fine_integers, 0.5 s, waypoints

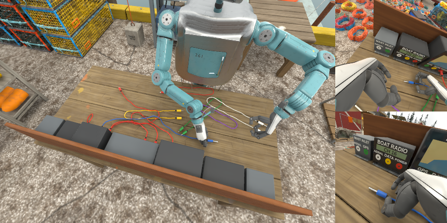R 514 108 838, -5 45 -89, 99 11 0, 14, tips 17 26 107, 17 67 107, 7 43 75. L 453 280 981, -1 -83 -56, -74 -37 56, 14, tips 17 -26 106, 17 -68 108, 7 -43 74. Base. Camera 863 -7 1672, -49 -16 -86, -27 96 -3
51359,10798,83840,-18413,-20527,-4383,1424,1735,2620,10672,1738,6749,10746,656,4339,7456,45301,28023,98084,20159,-8984,4607,1440,1676,-2629,10614,1708,-6810,10775,661,-4329,7410,0,0,0

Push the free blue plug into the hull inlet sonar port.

51201,12590,81530,-18418,-20543,-4441,1427,1731,2628,10670,1758,6789,10753,657,4341,7469,45284,28022,98124,20152,-8983,4610,1451,1669,-2650,10613,1692,-6805,10767,662,-4331,7422,0,-8,0
